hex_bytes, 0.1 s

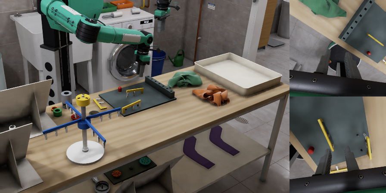R 7 848 1820, -10 99 -7, 43 -2 -90, 29. L 126 659 2048, 0 100 0, -51 0 -86, 31. Base. Camera 1017, 2 48 88, 100 -4 0

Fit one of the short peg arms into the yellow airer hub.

8CF76B8817F97EC777BDA8007FB801800800800B84800800800
